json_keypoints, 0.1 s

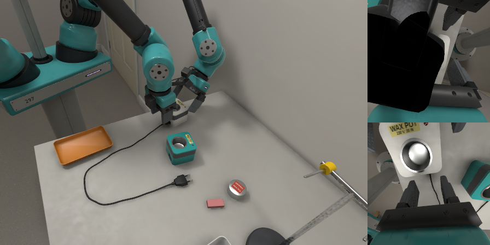R 628 42 63, 3 11 -99, 97 -24 0, 50. L 646 141 70, -15 -57 -81, -97 24 0, 94. Camera 949 -379 524, -35 64 -68, 81 57 11
{"right": {"points": [624.3, 29.0, 182.4, 593.8, 50.5, 63.1, 661.7, 33.5, 63.3]}, "left": {"points": [663.8, 209.8, 167.0, 591.0, 155.2, 70.1, 701.7, 127.7, 69.7]}}

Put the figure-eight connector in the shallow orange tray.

{"right": {"points": [628.1, 32.5, 161.6, 604.9, 52.2, 42.3, 658.7, 38.7, 42.5]}, "left": {"points": [659.0, 195.2, 148.4, 585.9, 141.0, 51.6, 696.4, 112.8, 51.1]}}
